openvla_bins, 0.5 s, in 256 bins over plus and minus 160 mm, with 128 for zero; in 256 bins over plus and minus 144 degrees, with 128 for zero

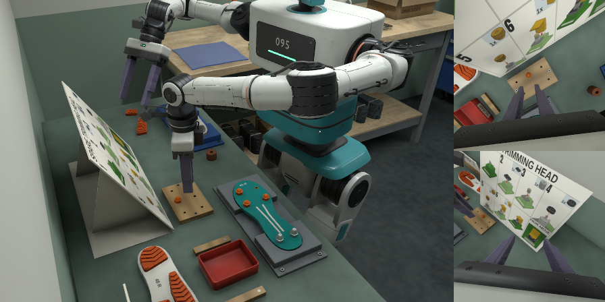R -270 -153 1155, -29 96 5, -85 -28 44, 76. L -98 82 1011, 2 83 55, -4 -55 83, 29. Base. Camera 702, -1 -83 -55

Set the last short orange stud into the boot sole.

128 128 128 128 128 128 152 107 135 134 128 113 118 59 128 128 128
